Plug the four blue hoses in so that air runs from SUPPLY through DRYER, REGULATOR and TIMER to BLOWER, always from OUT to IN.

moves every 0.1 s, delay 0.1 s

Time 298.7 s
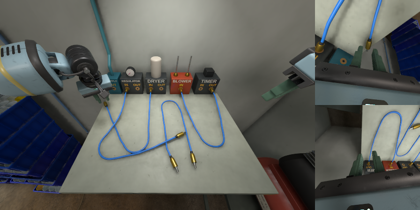C545 R583550306491596528405500469025e641532246 L436588341485596524414500449025e386532276 E500545

L501505500500499500500
hold
hold
L500501500
L499503500
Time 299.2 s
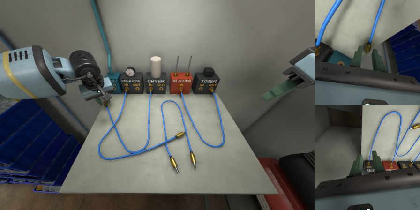C545 R583550306491596528405500469025e640532246 L436591341484596524416500446025e387533277 E500545

L498505500
L499505500
L500505500
L500506500
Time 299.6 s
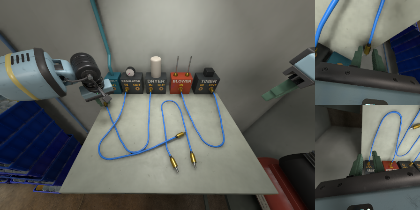C545 R583550306491596528405500469025e641532246 L436593341484596524416500446025e386534277 E500545

L500506500
L500506500
L500506500
L500506500
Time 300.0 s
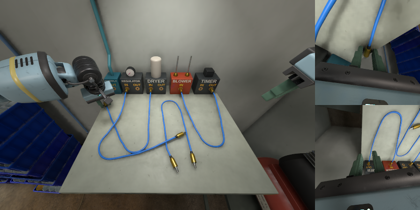C545 R583550306491596528405500469025e640532246 L435596340484596524416500446025e386535277 E500545

L500507500
L500500500
hold
hold
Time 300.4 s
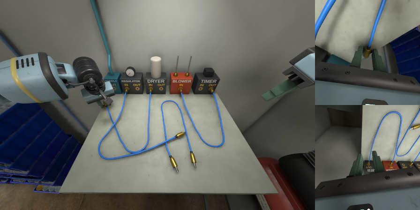C545 R583550306491596528405500469025e640532246 L435596340484596524416499446025e386535277 E500545

hold
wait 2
L500500500500500500475
L500501500
hold
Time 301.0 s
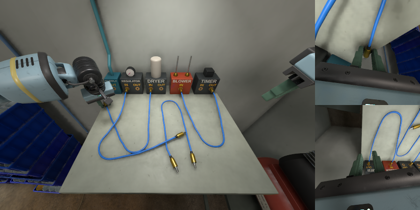C545 R583550306491596528405500469025e640532246 L435596340484596524416499446016e386535277 E500545

hold
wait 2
L501492500501502499500
L501481501501504499500
L503470502501510500500
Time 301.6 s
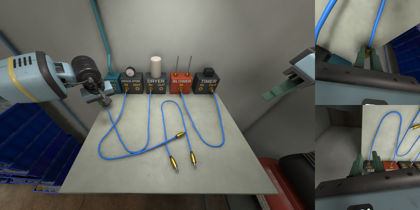C545 R583550306491596528405500469025e641532246 L436594340485596525415501448014e386535276 E500545

L506469504500516501500
L510478507501522501500
L513493510502525500500
L512504515502524500500
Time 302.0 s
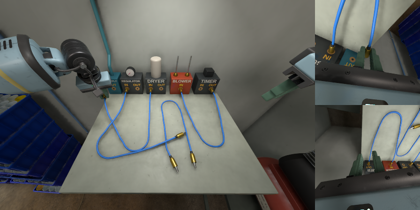C545 R583550306491596528405500469025e640532247 L439583343491595529404500471014e386531276 E500545

L509509520501521500500
L505511520501515500500
L503510516501509500500
L501506508
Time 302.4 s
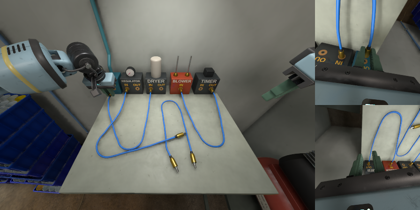C545 R583550306491596528405500469025e640532246 L442587350500595532400501498014e388534278 E500545

L500502503500501500500
L500500500
hold
L499500500
L498500504
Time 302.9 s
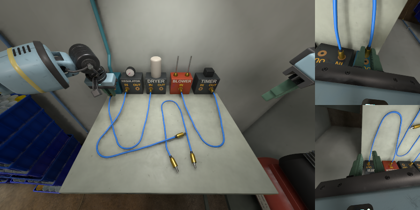C545 R583550306491596528405500469025e640532246 L442588352501595532400501500014e389535278 E500545

L497500508e504497503
L498500509499499501500
L499499508
L500499507500500500500
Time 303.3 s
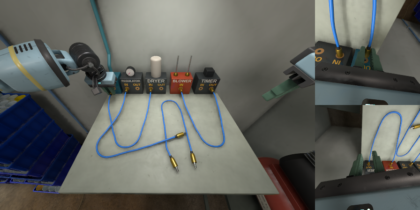C545 R583550306491596527405500469025e640532247 L441588354500595531400500500014e390534279 E500545

L500500507
hold
hold
L499500502
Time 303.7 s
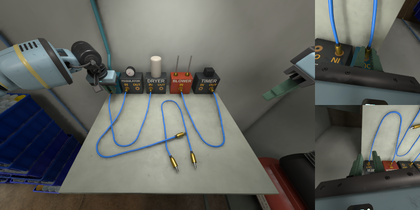C545 R583550306491596528405500469025e640532247 L441588357500595530400500500014e392534281 E500545

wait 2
L499499504
L499499507
L499499509
L499498508
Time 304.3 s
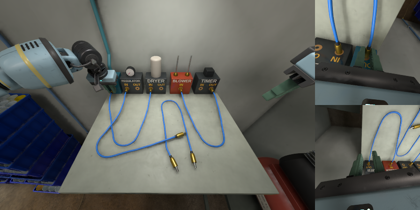C545 R583550306491596528405500469025e640532247 L441588358500595530400500500014e393534281 E500545

L499498509
L498498511
L498498513
L498498512503499500500
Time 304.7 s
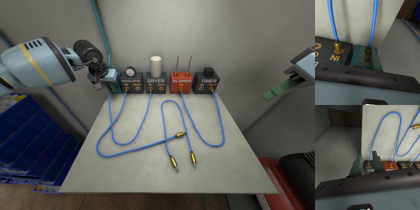C545 R583550306491596528405500469025e640532247 L441588359500596529400500500014e394534282 E500545

L498497514
L498497516504500500500
L498497518
L498497521
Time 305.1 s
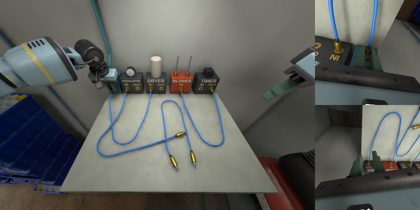C545 R583549306491596528405500469025e640532248 L441588360500596527400500500014e396535284 E500545

L498497522
L498497522
L500502503500500500500
hold
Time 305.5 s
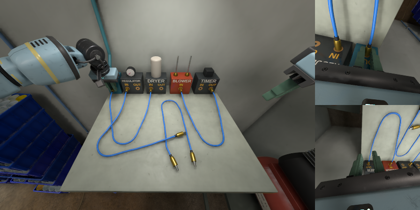C545 R583549306491596528405500469025e640532248 L441588362500597526400500500014e397535285 E500545

hold
hold
hold
hold
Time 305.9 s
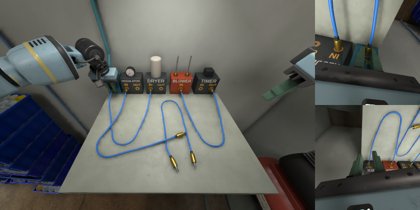C545 R583550306491596528405500469025e640532247 L441588361499597526400500500014e397534284 E500545

L500502501
L500502499
hold
hold
hold
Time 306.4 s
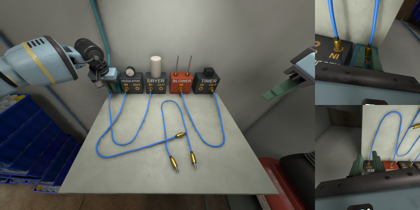C545 R583550306491596528405500469025e640532246 L441588360500596527400500500014e396534283 E500545

L500502499499500500511
hold
hold
hold
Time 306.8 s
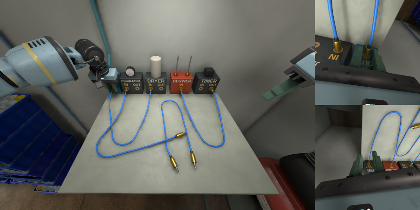C545 R583550306491596528405500469025e640532246 L441588360500597526400500500025e396534283 E500545

R495502499500504500500 L500494496500501500500
R485507498500510500500 L500483490500502500500
R472513497500518500500 L497472480500503500500
R461518496500525500500 L492466469500505500500
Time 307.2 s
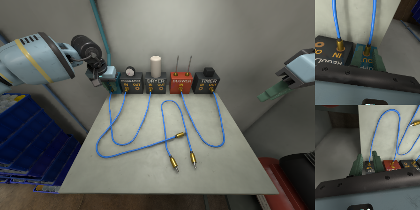C545 R579552306494596528402500479025e639532248 L441583357500597526400500502025e395533282 E500545

R455520496500529500500 L487465462501506500500
R453521495501531500500e470489541 L482470457501507500500
R453522495501532500500e463486542 L479474454500507500500
R454521494500531500500e458481539 L478475453500507500500
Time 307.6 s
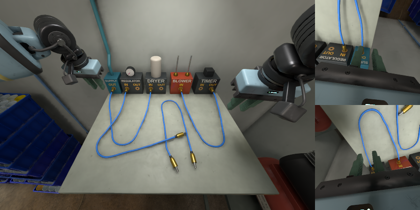C545 R560561304507596529402500522025e629528264 L435570341503596528401500510025e383528272 E500545

R454522494500532500500e451481538 L478475452500507500500
R454521494500532500500e448478533 L478475453500508499500
R454521494500531501500e447484529 L478475454500507499500
R453521494501531501500e444493527 L479475455500507500500
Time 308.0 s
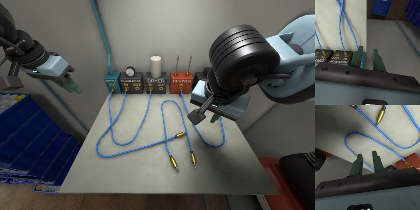C545 R540570301519596522422501563025e609520280 L426559321506596528402500521025e370527256 E500545

R458526494501530500500 L482479460500506500500
R468533495501528500500 L486485470499505500500
R481535496500522501500 L492491482499503500500
R493529498500514501500 L498496493
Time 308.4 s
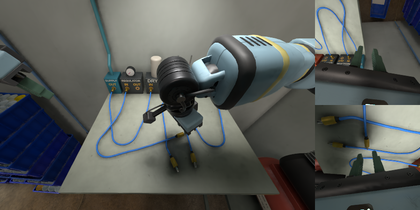C545 R524582299527595513455500590025e587521290 L420550306509596528404500529025e363528243 E500545

R499518500500507501500
R500508500
hold
R500500500500500500500
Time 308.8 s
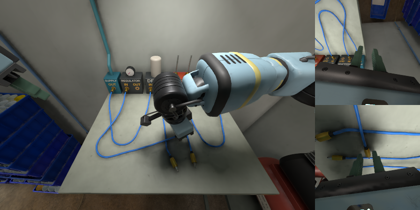C545 R523589299527596510464500593025e584526292 L419550305509596528404500529025e362528242 E500545

hold
R500501500
R500503500500499500500
R500505501
R500506501
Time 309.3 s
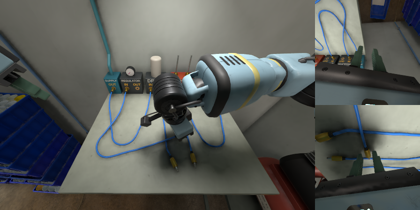C545 R523590299527596510464500593025e584526292 L419550305509596527404501529025e362528242 E500545

R500506500
R500506500
R500506500
R500506500
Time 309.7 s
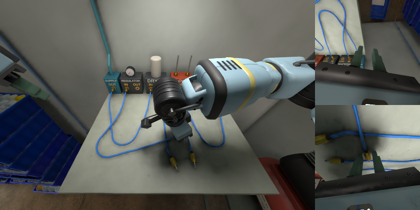C545 R523592299527596511464500593025e584527292 L419550305509596527404501529025e362528242 E500545

R500506500
R500506500
R500505500
R500500500
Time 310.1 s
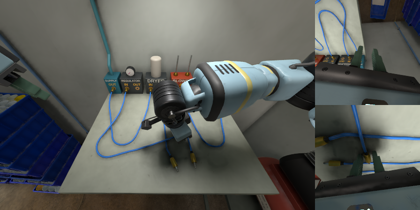C545 R523594299527596511464500593025e584529293 L419550305509596528404501529025e362528242 E500545

hold
hold
hold
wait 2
R500500499500500500475
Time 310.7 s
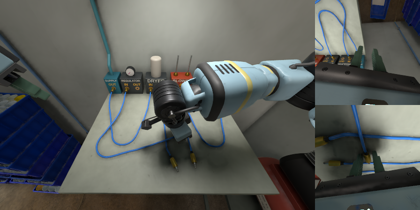C545 R523594299527596511464500593025e584529293 L419550305509596527404501529025e362528242 E500545

R500501499
R500501500
hold
hold
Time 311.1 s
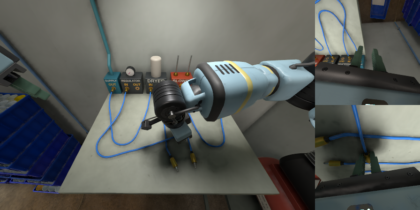C545 R523594299527596511464500593015e584529293 L419550305509596527404501529025e362528242 E500545

hold
R500489500500497500500
R499477503500493500500
R495471514500486500500
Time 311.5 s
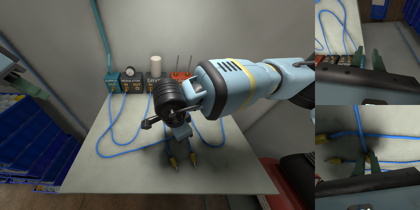C545 R523591299527596512461500592015e584528292 L419550305509596527404501529025e362528242 E500545

R491473527500478499500
R486483540501472498500
R483493549502469498500
R482500552502469499500e489503503
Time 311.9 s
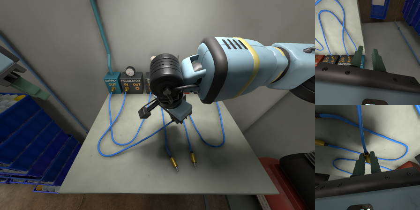C545 R519582309524595519436500577015e582523292 L419550305509596527404501529025e362528242 E500545

R482501552502469499500e489504503
R481500552503468499500e489505503
R482501551503468500500e491507503
R484505547502471500500
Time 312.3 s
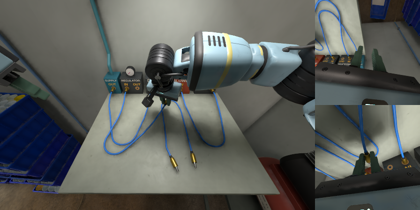C545 R510581334512594532406500535015e577525293 L419549305509596527404500529025e362528242 E500545

R489510542502475500500
R493512533501481500500
R497512522501488500500
R499508511501494501500
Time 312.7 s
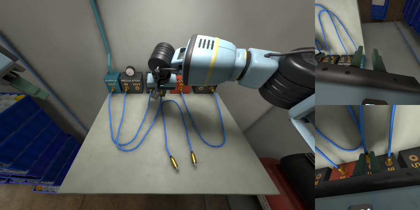C545 R506584350502594535400500503015e574529294 L419549305509596527404500529025e362528242 E500545

hold
R500500500
hold
R500500501
R501499505499500499500
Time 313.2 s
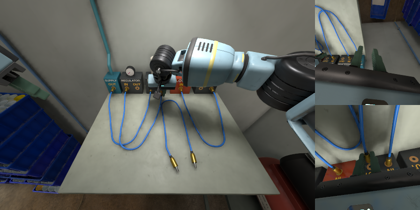C545 R506586352500593536400500500015e574531295 L419549305509596527404501529025e362528242 E500545

R501498509
R501499509
R500500508
R500500508
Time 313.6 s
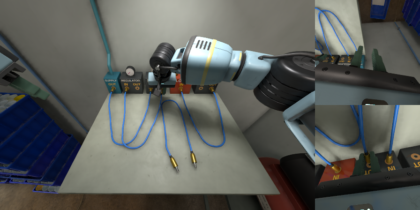C545 R506585354500594535400500500015e572531295 L419549305509596527404501529025e362528242 E500545

R500500507
R500500504
R500500503
hold
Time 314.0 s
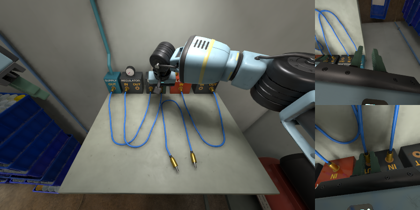C545 R507585357500594535400500500015e570532295 L419549305509596527404501529025e362528242 E500545

hold
R500500504
R501500506
R501500508
R501500509502501500500
